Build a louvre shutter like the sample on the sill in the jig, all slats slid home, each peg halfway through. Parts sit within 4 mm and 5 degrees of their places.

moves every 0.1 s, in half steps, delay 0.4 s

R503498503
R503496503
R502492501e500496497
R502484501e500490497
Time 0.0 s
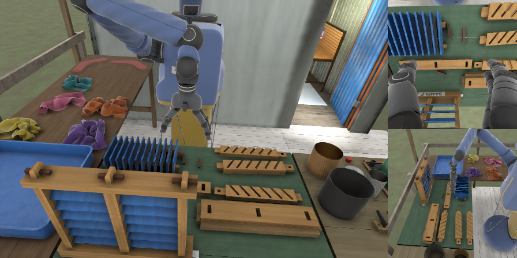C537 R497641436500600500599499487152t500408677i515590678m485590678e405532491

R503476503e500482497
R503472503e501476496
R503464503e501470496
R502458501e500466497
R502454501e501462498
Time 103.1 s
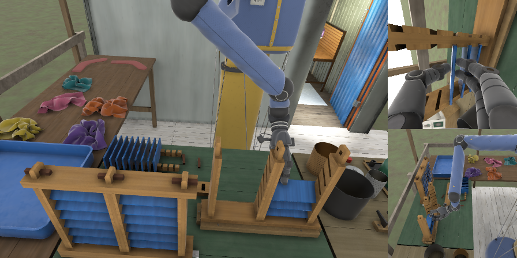C537 R583655388497559419504581559010t500485676i515517678m485517679e498527454

R489464562503508497500t500498500m500500499e467522511
R474468570504514495500e463536513
R451484566507522492500t500499500e456550517
R429502558509528489500e452548522
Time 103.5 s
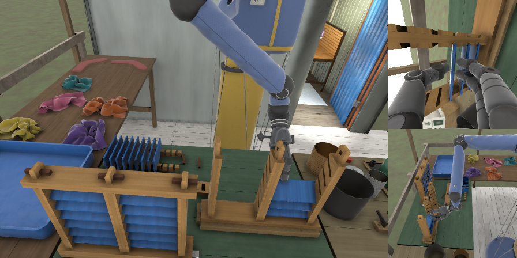C537 R583653392497559420504581559012t500483676i515518678m485518679e498527454

R419514551513532488500e455532522
R416514549513534488500e478484507
R417514547513534488500e493446499
R417512547513534488500e477456509
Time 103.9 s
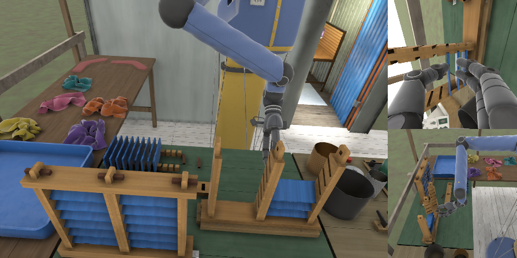C537 R574648405492563423515577562014t500481676i515518678m485518678e489534457

R414512547513534488500e463462515
R412516550513534488500e459466520
R413514549516534487500e441476528
R413514549516534487500e423496540
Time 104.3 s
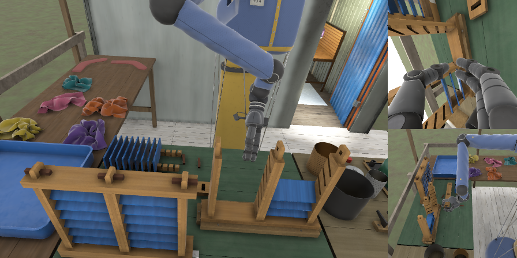C537 R555652415482571432537569563014t500481676i515518678m485518678e482531460

R413516549515534486500e414506550
R414516547515534486500e412504553
R414512547515532486500e412502559
R417514547513532488500e411504566
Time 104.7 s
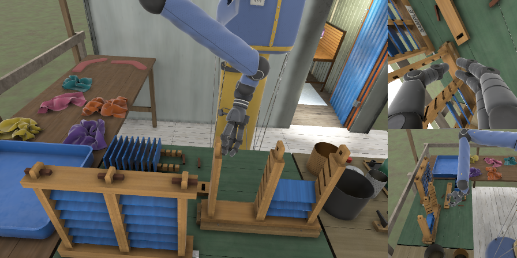C537 R536655426475580445558558557014t500481676i515518678m485518678e472525464

R417514547513532488500e411506569
R415512546512532486500e413502576
R416518549513532485500e412508583
R413514549515532486500e410518592
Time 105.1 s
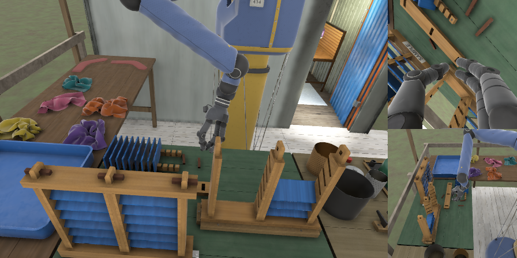C537 R517660436472588460576545546014t500481676i515518678m485518678e453525474

R414510545515530486500
R416516549513530485500
R414514547512532486500
R415516546512530486500
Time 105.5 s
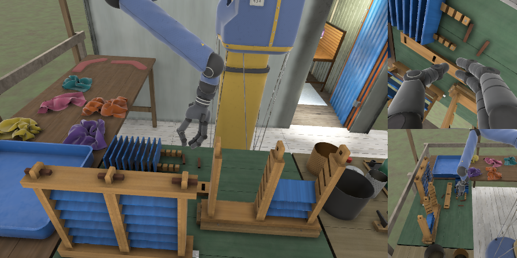C537 R498663446474593476590533529014t500481676i515518678m485518678e435526490

R425518541512528486500e454500574
R435524536511524491500
R458532524508516494500
R476536516504510495500
